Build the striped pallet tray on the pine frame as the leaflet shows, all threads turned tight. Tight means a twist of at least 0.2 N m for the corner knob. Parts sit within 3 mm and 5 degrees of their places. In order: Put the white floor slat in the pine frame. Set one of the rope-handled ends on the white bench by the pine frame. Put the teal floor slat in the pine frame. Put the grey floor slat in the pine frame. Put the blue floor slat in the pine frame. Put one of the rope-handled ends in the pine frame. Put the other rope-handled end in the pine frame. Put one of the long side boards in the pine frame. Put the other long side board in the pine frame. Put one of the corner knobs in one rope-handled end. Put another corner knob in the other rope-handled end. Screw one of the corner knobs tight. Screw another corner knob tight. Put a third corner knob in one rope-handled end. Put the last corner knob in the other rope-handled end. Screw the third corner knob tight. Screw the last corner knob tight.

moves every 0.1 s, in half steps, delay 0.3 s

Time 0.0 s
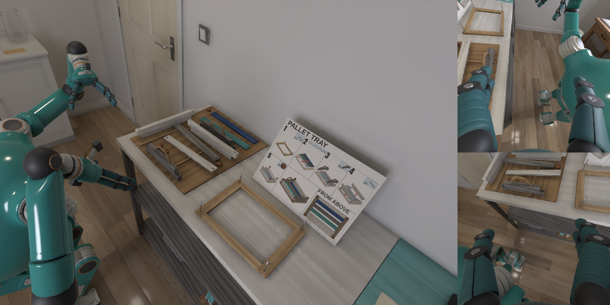C540 R427654394530573561587506451126t500425646i512574647m488574647e419669313 L387646476541555427419487444126t500575645i512426647m488426647e331677545

hold
R500496500 L500496500
R499488499e487486493 L499488499e504492496
R499478499e479474487 L499476499e506482494
R499468499e480464489 L499466499e504472493
R499458499e489458494 L499458499501500499500e506464492
R500456500501500499500e494458497 L499458499e506462492
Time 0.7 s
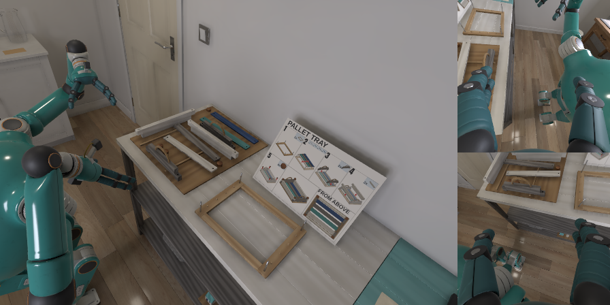C540 R427652394530573561587506451126t500425646i512574647m488574647e419668313 L387644476541555427418487444126t500575645i512426647m488426647e332676545

R500458500e496460496 L500458500e503462492
R500462500e490458493 L500460500e499462493
R500460500e490454493 L500458500e497460494
R500454500e492452494 L500454500e499456493
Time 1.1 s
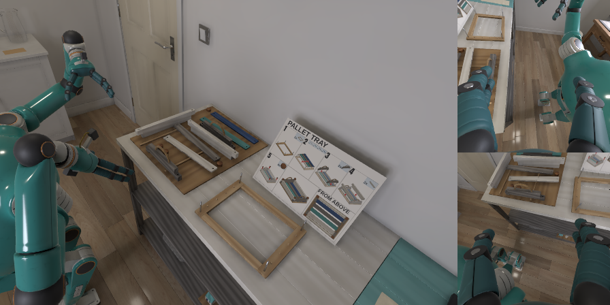C540 R427642394530573562587506451126t500425646i512574647m488574647e416659312 L386635476542555427418487444126t500575645i512426647m488426647e333669543

R500454500e493452496 L500456500e499458493
R500458500e492454494 L500458500e497460494
R500458500e492454494 L500456500e497458494
R499458499e492456494 L500458500e497458494
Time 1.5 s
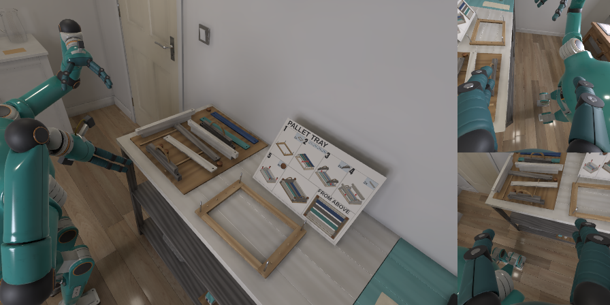C540 R427633394530573562587506451126t500425646i512574647m488574647e414649310 L386625475542555427418487444126t500575645i512426647m488426647e333659541

R499458499e492456494 L500458500e497458494
R500458500e492456494 L500458500e496458493
R500460500e490456493 L499460499e494460494
R500460500e490456493 L499460499e494460494
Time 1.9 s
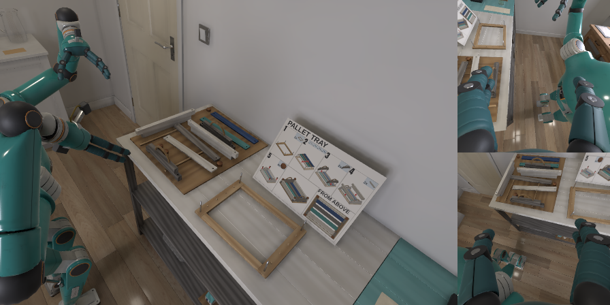C540 R426623393530573562587506451126t500425646i512574647m488574647e413639309 L386615476542555427418487444126t500575645i512426647m488426647e332650540

R500462500e489456491 L500460500e493460493
R500462500e487454490 L500462500e493460493
R500460500e485450490 L500460500e492460491
R501464501e482450487 L501466501e490464490
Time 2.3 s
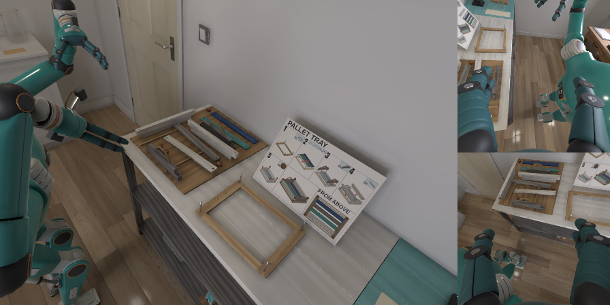C540 R426614393530573562587506451126t500425646i512574647m488574647e411629308 L386606475542555427418487444126t500575645i512426647m488426647e331641539

R501474501e473452481 L503476503e485470493
R503486503e476464484 L504488504e489482494
R503498503499500501500e486482494 L504500504499500501500
L503504503
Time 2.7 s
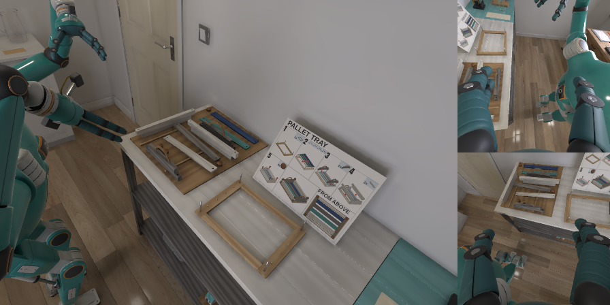C540 R427606393530573562587506451126t500425646i512574647m488574647e408618306 L386598475542555427418487444126t500575645i512426647m488426647e329632537

R500498500
hold
hold
hold
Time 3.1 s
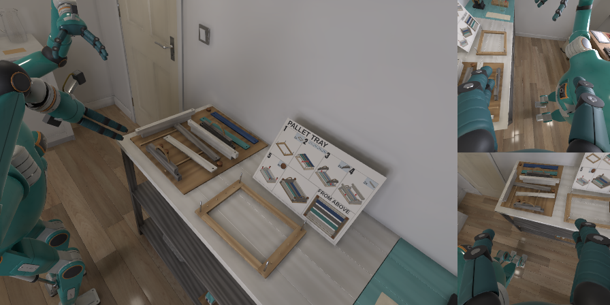C540 R427606394529573561587506451126t500425646i512574647m488574647e404613304 L387598476541554427418486444126t500575645i512426647m488426647e328631536

hold
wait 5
B503496497
B507490492
B511483486
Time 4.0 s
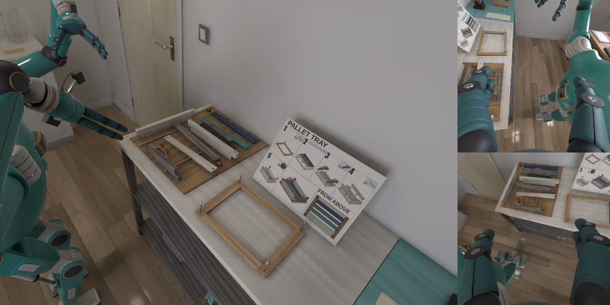C540 R427605394529573561587506451126t500425646i512574647m488574647e404613304 L387598476541555427418487444126t500575645i512426647m488426647e328630536

B515477481
B518473477
B520469475
B521467473
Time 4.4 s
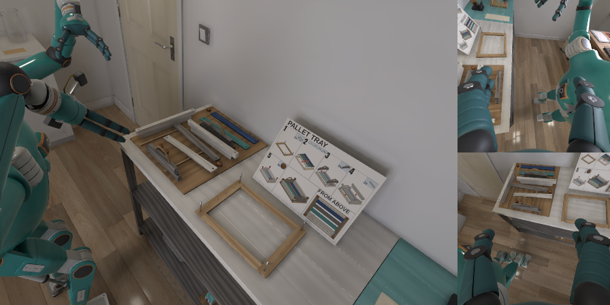C540 R431605391531573561586506449126t500425646i512574647m488574647e406613301 L392597474540554426417487446126t500575645i512426647m488426647e336630535

B522466472
B522466472
B521468474
B519472477
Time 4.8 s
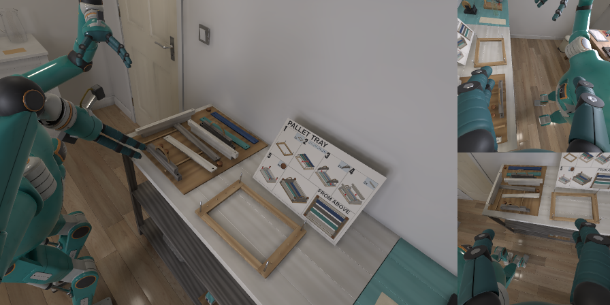C540 R445605378535573558582506443126t500425646i512574647m488574647e413613290 L413598464534554423413487452126t500575645i512426647m488426647e361630529

B516476480
B512481484
B508487489
B504493494
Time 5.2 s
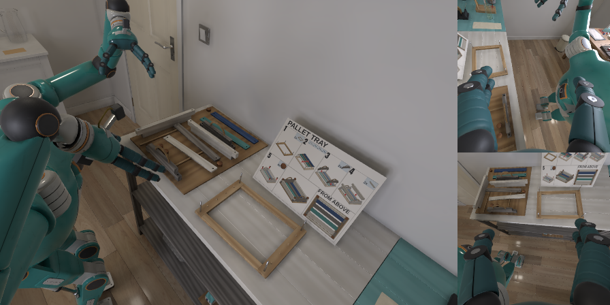C540 R459605363540573555577506436126t500425646i512574647m488574647e420613279 L434598451527555421410486459126t500575645i512426647m488426647e387630521

B503496496
B507493493
B515486486
B522479478
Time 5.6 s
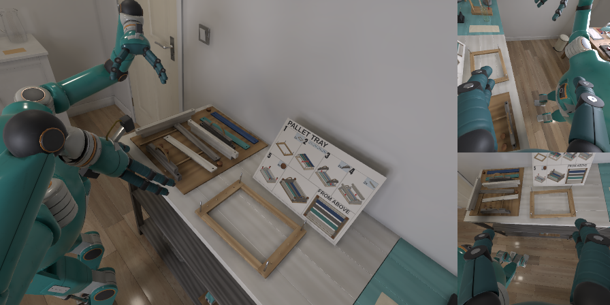C540 R465605356542573554574506434126t500425646i512574647m488574647e422613273 L443598445524555420408486463126t500575645i512426647m488426647e398630516

B527473472
B531468469
B532467467
B533466466
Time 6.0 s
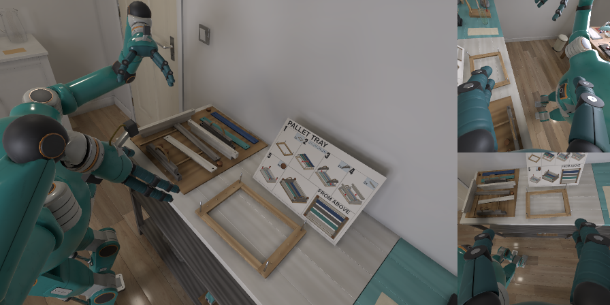C540 R470605350544573552572506430126t500425646i512574647m488574647e425613269 L452597440522554419407487466126t500575645i512426647m488426647e411630513

B531468467
B528471471
B524476475
B518482481
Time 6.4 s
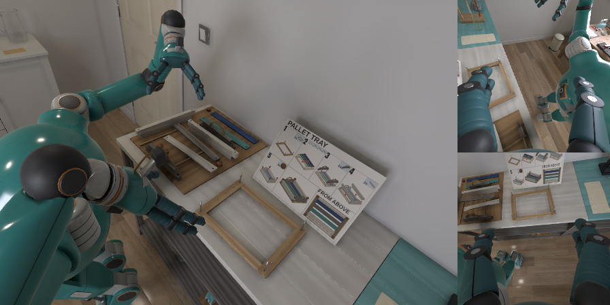C540 R485605334549573547564506424126t500425646i512574647m488574647e432613257 L476597425513555417404487476126t500575645i512426647m488426647e442630502

B512488488
hold
hold
hold
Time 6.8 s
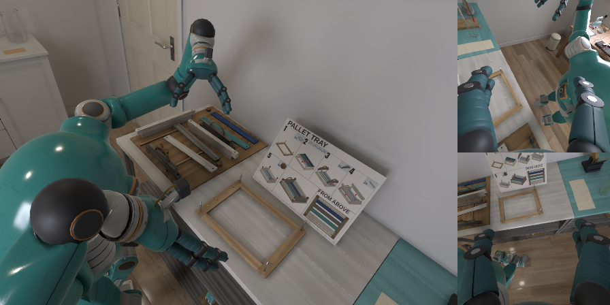C540 R495605320553573543558506419126t500425646i512574647m488574647e436613248 L494598411506555417402486484126t500575645i512426647m488426647e465630491

hold
hold
hold
hold
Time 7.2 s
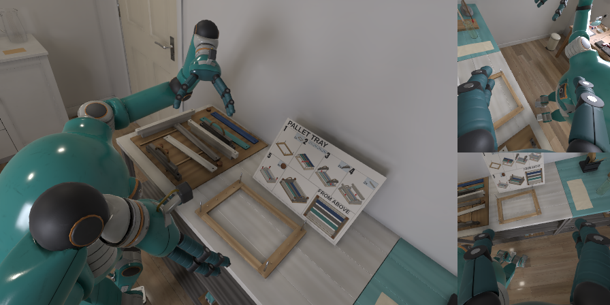C540 R495605319553573543558506418126t500425646i512574647m488574647e436613247 L494597410506554416402487484126t500575645i512426647m488426647e467630489

hold
R500500500
hold
Lt500496500i500504500m500504500
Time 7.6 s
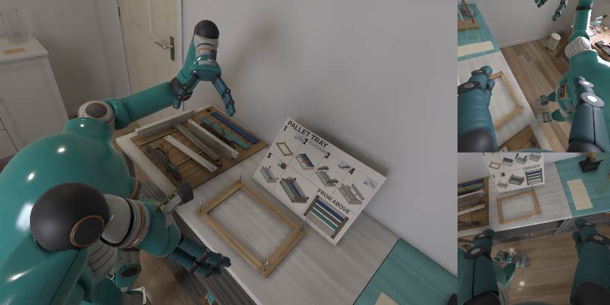C540 R496605319553573543557506418126t500425646i512574647m488574647e436613247 L495597410506555416402487484126t500575645i512426647m488426647e467630489

L503504506507498499500t500488500i500512500m500512500
L506510511516496499500t500488500i500512500m500512500
L508514517524494499500t500490500i500511500m500511500
L510520521531492497500t500493500i500511500m500511500
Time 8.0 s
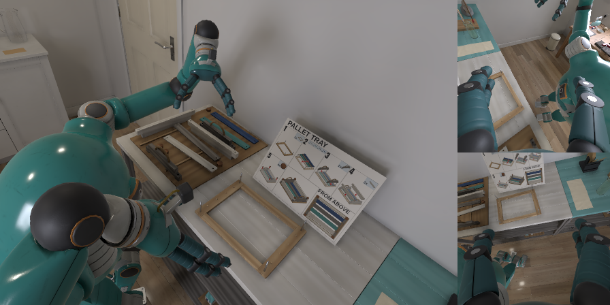C540 R496605319553573543558506418126t500425646i512574647m488574647e436613247 L495597410506555416402487484126t500574646i512427647m488427647e468630489

L511524526534490495500t500494500i500511500m500511500e480454511
L511526526535490496500t500494500i500511500m500511500e473452515
L511528528535488496500t500494500i500511500m500511500e472452514
L511532528535488493500t500493500i500511500m500511500e464454518
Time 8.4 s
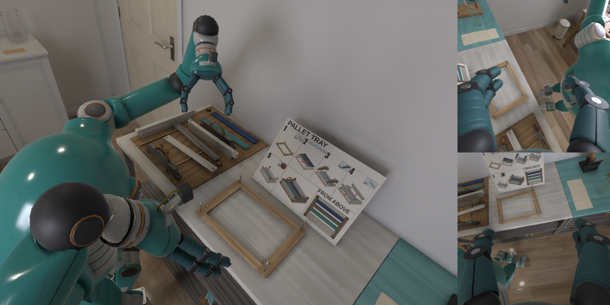C540 R496605319553573543557506418126t500425646i512574647m488574647e436613247 L497601414510568427403491478102t500561646i512441647m488441647e467624490

L508538531535488493500t500492500i500511500m500511500e466460517
L507538533533488493500t500491500i500512500m500512500e469464514
L510546538533486493500t500491500i500512500m500512500e467474515
L510552544533484493500t500491500i500505500m500505500e474490517
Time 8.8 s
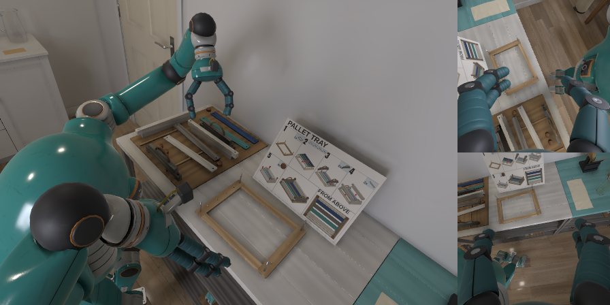C540 R496605319553573543557506418126t500425646i512574647m488574647e436613247 L500608420519584449405503469082t500554646i512455647m488455647e460614493

L508564551530484493500t500492500i500505500m500505500e474506522
L505574557527482493500t500489500i500503500m500503500
L499580562518482496500t500498499i500503499m500503499
L495582564510484499500t500490498i500511498m500511498
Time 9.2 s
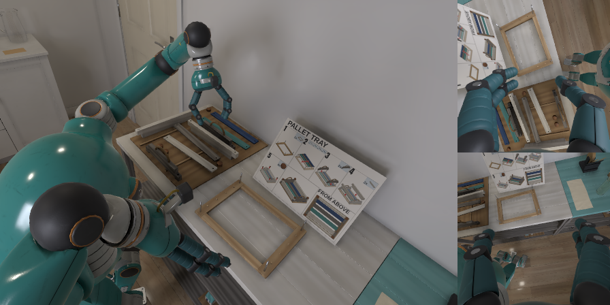C540 R496605319553573543558506418126t500425646i512574647m488574647e436613247 L502618429528592474409517461059t500543646i512467647m488467647e454609496

L492584564507486501500t500495500i500501500m500501500
L487584564506486503500t500490498i500506499m500506499
L481582561506484503500t500499501i500496501m500496501
L477582559506484503500
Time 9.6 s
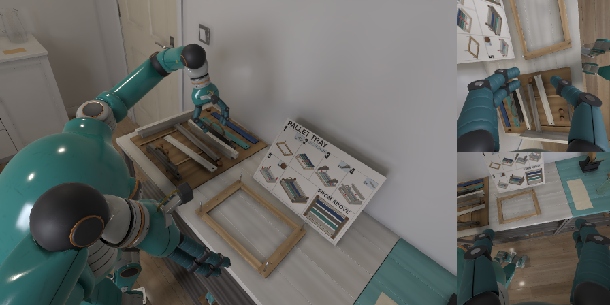C540 R496605319553573543558506418126t500425646i512574647m488574647e436613247 L503636443534594492416526453047t500536645i512471646m488471646e446615504

L473582561503486503500
L468580559501486504500t500501500
L464580558500486508500
L461580558496486513500
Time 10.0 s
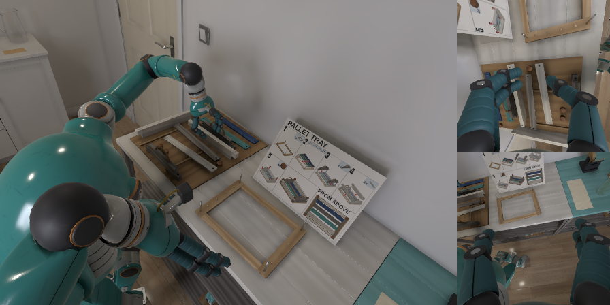C540 R496605319553573543558506418126t500425646i512574647m488574647e436613247 L499655457532595500421527444040t500530645i512472646m488472646e433622512

R500500500 L457578556493488515500
L454576556491488520500
L451574553493488521500
L451570548493488521500
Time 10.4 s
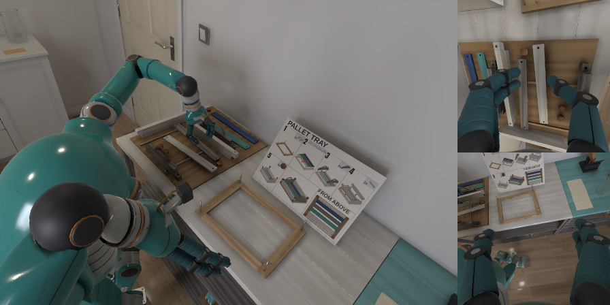C540 R496605319553573543558506418126t500425646i512574647m488574647e436613247 L492673471526596502426522436043t500531645i512471647m488471647e418624516

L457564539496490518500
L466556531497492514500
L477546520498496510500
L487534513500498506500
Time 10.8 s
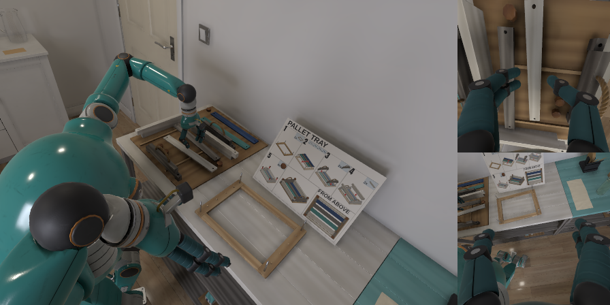C540 R496605319553573543558506418126t500425646i512574647m488574647e436613247 L481690483511599498430506429043t500531645i512471647m488471647e408624517

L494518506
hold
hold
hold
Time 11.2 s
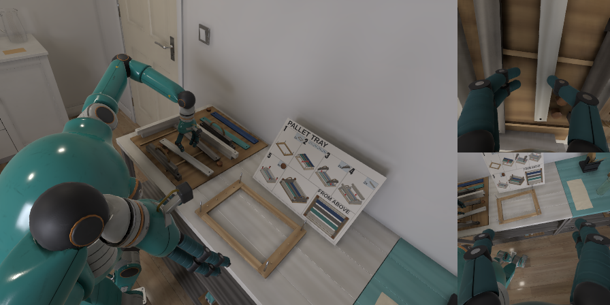C540 R496605319553573543557506418126t500425646i512574647m488574647e436613247 L475700488503600497433500426043t500531645i512471647m488471647e406626517

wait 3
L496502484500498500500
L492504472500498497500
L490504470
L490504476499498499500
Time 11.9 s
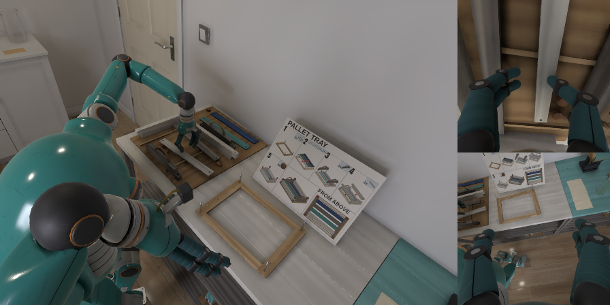C540 R496605319553573543557506418126t500425646i512574647m488574647e436613247 L475701488503600497433500426043t500531645i512471647m488471647e406626517

L494502486499498499500
hold
hold
hold
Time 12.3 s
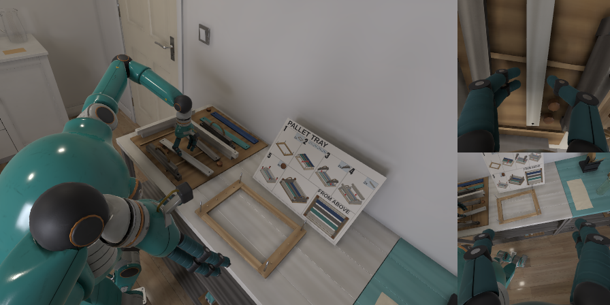C540 R496605319553573543557506418126t500425646i512574647m488574647e436613247 L473702482505600497434501425043t500531645i512471647m488471647e406626517

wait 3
L500516500
L500530500
L500530497
L501520499
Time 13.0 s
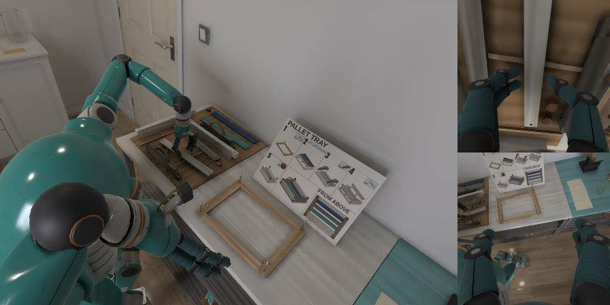C540 R496605319553573543557506418126t500425646i512574647m488574647e436613247 L473702481505600497434501425043t500531645i512471647m488471647e406626517

L500512500
hold
hold
hold
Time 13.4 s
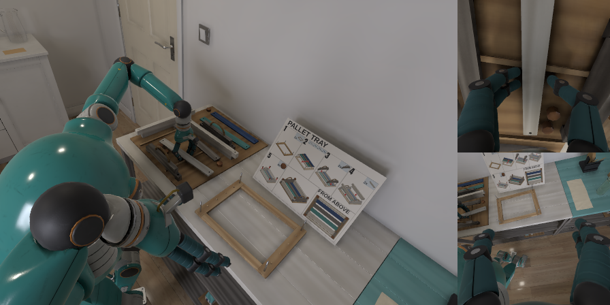C540 R496605319553573543557506418126t500425646i512574647m488574647e436613247 L473707481505600497434501425043t500531645i512471647m488471647e407629518

hold
Lt500495500i500505500m500505500
hold
Lt500495500i500505500m500505500
Lt500495500i500505500m500505500
Lt500495500i500506500m500505500
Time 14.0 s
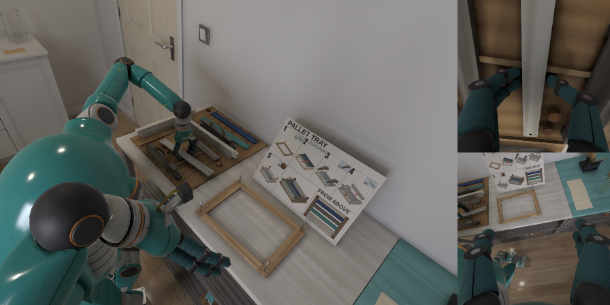C540 R496605319553573543557506418126t500425646i512574647m488574647e436613247 L473708481505600497434501425042t500530645i512471647m488471647e407629518

Lt500501500i500501500m500505500
Lt500496499i500504499m500503499
Lt500490496i500508497m500507497
Lt500483494i500512496m500511496
Lt500483494i500513496m500512497
L500496500m500512497
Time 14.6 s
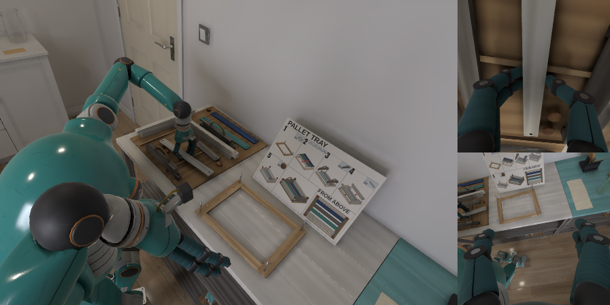C540 R496605319553573543557506418126t500425646i512574647m488574647e436613247 L473708481505600497434501425033t500526646i512476647m488476647e407629518

L500488500
L501476499
L500468500
L500468500
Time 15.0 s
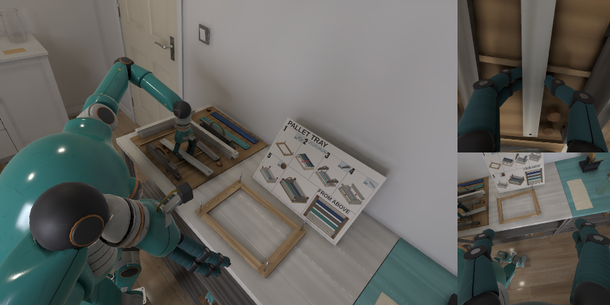C540 R496605319553573543557506418126t500425646i512574647m488574647e436613247 L473707481505600497434501425031t500524645i512476647m488476646e407629518

L501472501
L500482500
L500492500
hold
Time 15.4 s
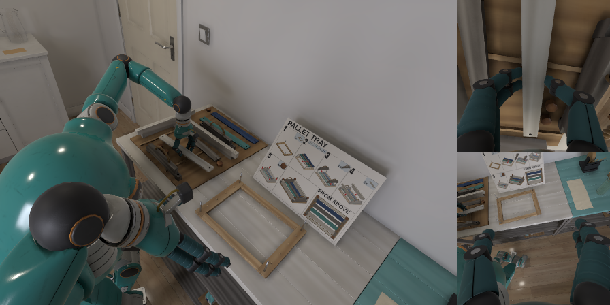C540 R496605319553573543557506418126t500425646i512574647m488574647e436613247 L473701481505600497434501425031t500524645i512476647m488476646e406626517

hold
hold
L509486489503500494500
L520472472507500490500
L533466454511502483500e537510500
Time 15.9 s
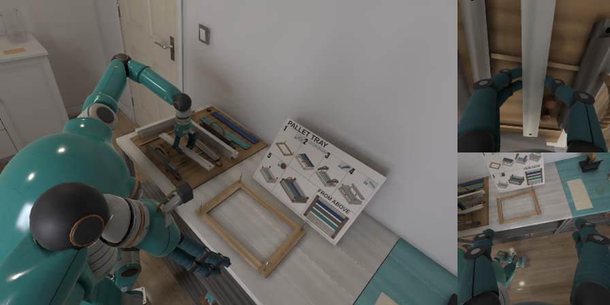C540 R496605319553573543557506418126t500425646i512574647m488574647e436613247 L473699481505600497434501425031t500524645i512476647m488476646e405625517

L543466438513502479500e558518499
L549470427510500476500
L553476420507500473500
L556482417502502476500
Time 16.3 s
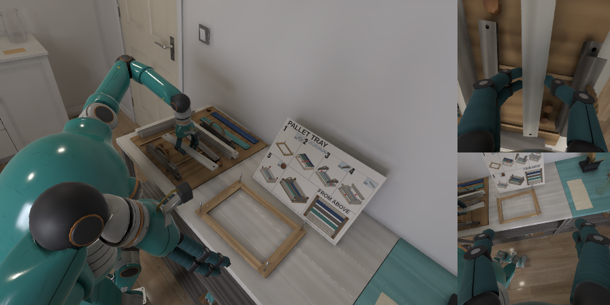C540 R496605319553573543557506418126t500425646i512574647m488574647e436613247 L480692472517598504434514426031t500524645i512476647m488476646e413627517

L556488417497502480500
L557492416494502486500
L554496416492504491500e591528461
L555498413490504496500
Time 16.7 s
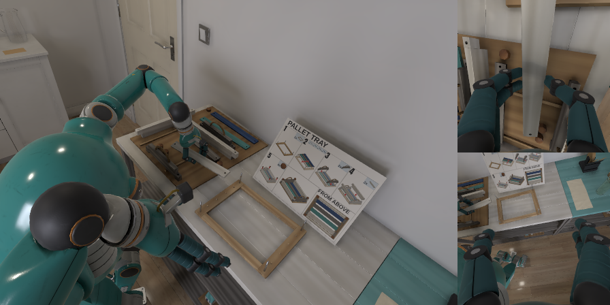C540 R496605319553573543557506418126t500425646i512574647m488574647e436613247 L491688456532594506437526427031t500524645i512476647m488476646e427634515

L553498414492502497500
L553498414494502500500
L553498414494502503500
L553498411496502507500
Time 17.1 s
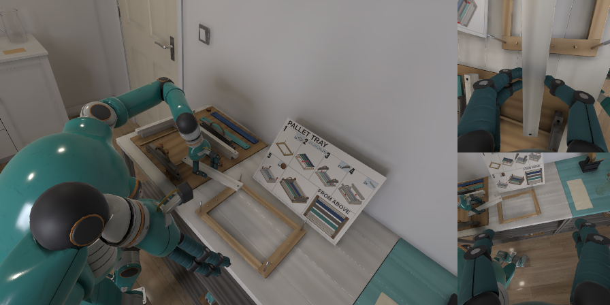C540 R496605319553573543557506418126t500425646i512574647m488574647e436613247 L503687436538593500437525426030t500524645i512476647m488476646e448641506

L550498411497502511500
L550498409500502517500
L552498410500502523500
L549498413503502528500
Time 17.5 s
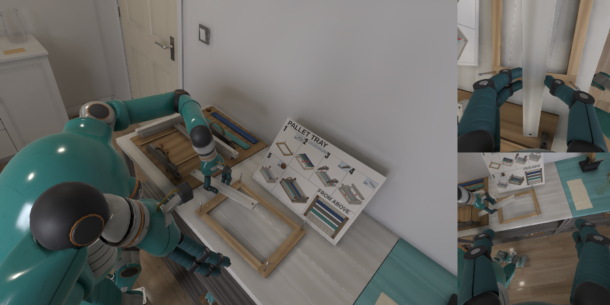C540 R496605319553573543557506418126t500425646i512574647m488574647e436613247 L514687416533594496435520426030t500524645i512476647m488476646e467645490

L545506417505502531500
L537526430505502528500
L527550448505500523500
L516564473503500514500
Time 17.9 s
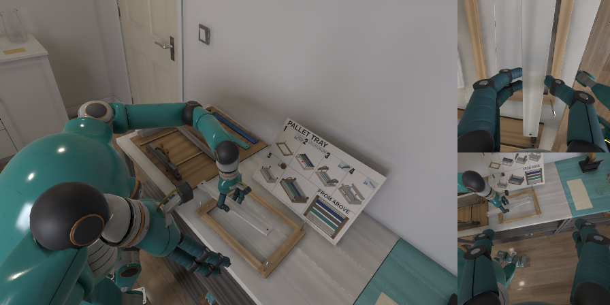C540 R496605319553573543557506418126t500425646i512574647m488574647e436613247 L524687396514599498431508428030t500524645i512476647m488476646e481643467

L506564492
L501552501
L501538501
L500520500
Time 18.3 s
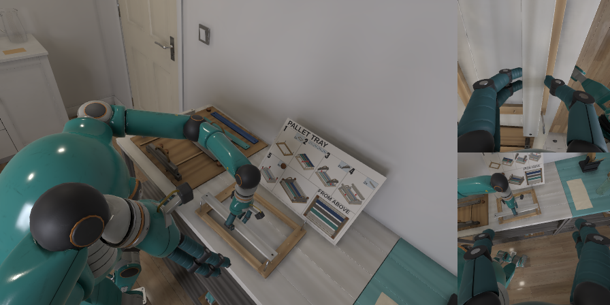C540 R496605318553573543557506418126t500425646i512574647m488574647e436613247 L529698387498600501430500428030t500524645i512476647m488476646e486645447

hold
hold
hold
hold
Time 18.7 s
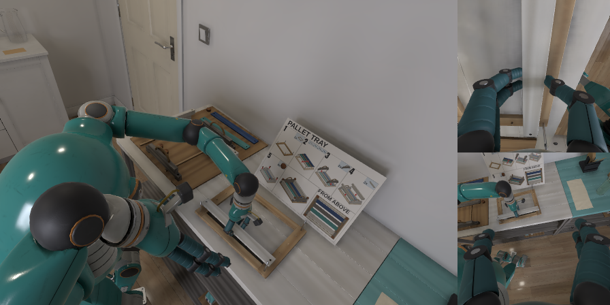C540 R496605319553573543557506418126t500425646i512574647m488574647e436613247 L529705387499600501430500428030t500524645i512476647m488476646e485650447

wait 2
L503500500
L507504499499498499500
L509506497
L506506497
L504504499501500499500
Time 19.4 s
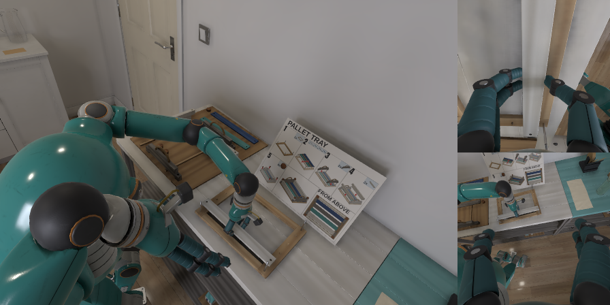C540 R496605319553573543557506418126t500425646i512574647m488574647e436613247 L529705387500600501431500428030t500524645i512476647m488476646e485650447

hold
L499502501
hold
L499502499501500501500
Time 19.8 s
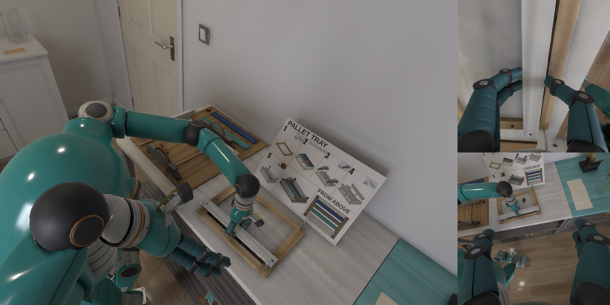C540 R496605319553573543557506418126t500425646i512574647m488574647e436613247 L530706387500600501431501428030t500524645i512476647m488476646e485650447

L500502497
L500502497
L500504500
L501504501499500499500
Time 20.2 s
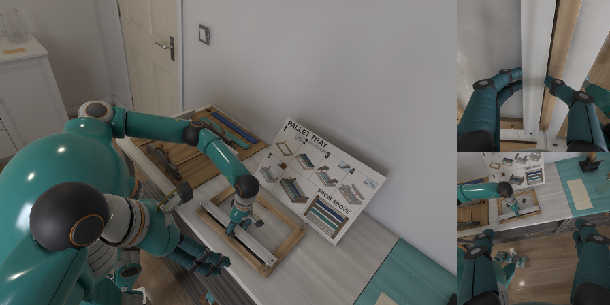C540 R496605319553573543557506418126t500425646i512574647m488574647e436613247 L530707386500600501431501428030t500524645i512476647m488476646e485650446

L500506503
hold
L501508501500500500500
hold
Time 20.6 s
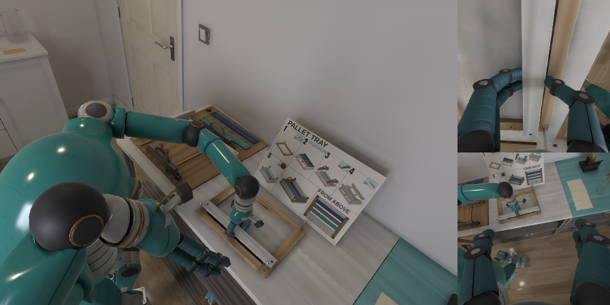C540 R496605319553573543558506418126t500425646i512574647m488574647e436613247 L530707386500600501431501428030t500524645i512476647m488476646e485650446

L500500500
hold
hold
hold
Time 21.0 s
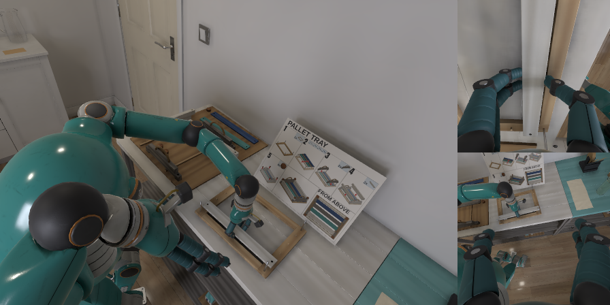C540 R496605319553573543558506418126t500425646i512574647m488574647e436613247 L530707386500600500431500428030t500524645i512476647m488476646e485650447

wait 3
L501498501
L503496503501500501500
hold
L501500499
L500502500
